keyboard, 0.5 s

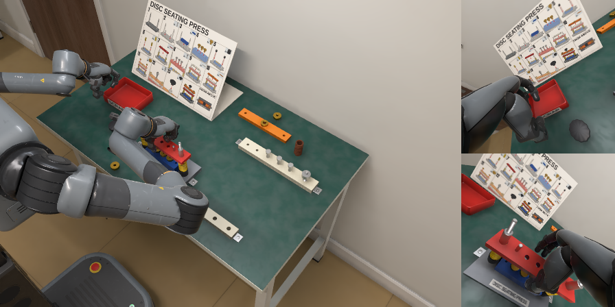R -219 1108 914, -1 100 0, 63 0 78, 58, tips 17 9 123, 27 84 125, 6 84 124, -13 40 66. L -424 1078 1115, 0 100 0, -48 0 -88, 19, tips 17 -22 108, 26 -70 109, 6 -44 75, -13 -40 67. Base. Camera 1222, 0 79 62, 100 0 0

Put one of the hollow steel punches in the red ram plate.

R> d12 r55 s1 e1 x12 thumb 1 6 0 index 0 -4 0 middle 0 -4 0
